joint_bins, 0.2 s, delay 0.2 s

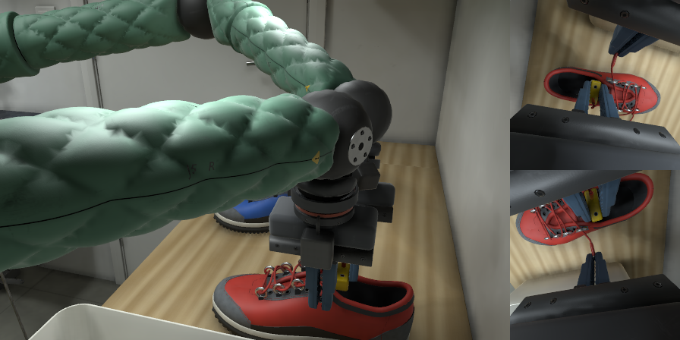R joints 98 38 -101 91 98 -80 -30, 870 -171 123, 2 8 -100, 99 -15 0, 4. L joints 102 16 -111 76 -60 61 -46, 898 -100 114, -4 -34 -94, -99 11 0, 18. Torso joints 561. Base. Camera 863 -610 467, -15 91 -38, 99 15 -1

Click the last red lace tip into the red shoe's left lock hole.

139 128 119 137 111 116 127 1 128 128 128 128 128 128 128 1 128 128 128 128
